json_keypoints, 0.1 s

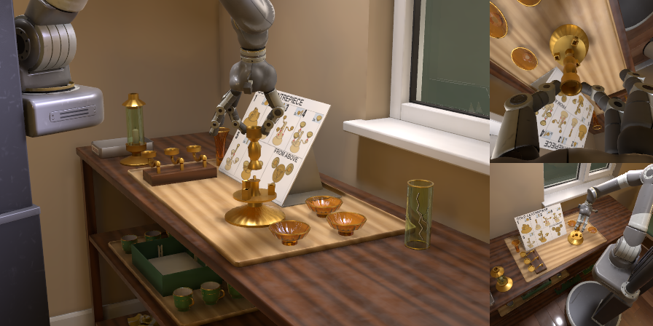R 490 -230 1025, 16 16 -97, -54 84 4, 31, tips 0 -29 175, 30 95 176, 0 25 177, -30 94 176. Base. Camera -715 -1387 1374, 69 68 -26, 70 -71 -1
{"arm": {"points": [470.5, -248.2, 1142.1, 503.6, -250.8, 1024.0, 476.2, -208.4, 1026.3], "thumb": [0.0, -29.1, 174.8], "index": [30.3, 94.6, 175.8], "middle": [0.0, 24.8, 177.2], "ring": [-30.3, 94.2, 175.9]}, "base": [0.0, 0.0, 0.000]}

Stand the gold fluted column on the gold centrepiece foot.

{"arm": {"points": [471.4, -248.7, 1134.6, 499.9, -243.9, 1016.8, 480.4, -213.9, 1018.7], "thumb": [0.0, -4.1, 165.7], "index": [30.3, 94.3, 176.0], "middle": [0.0, -14.0, 159.0]}}
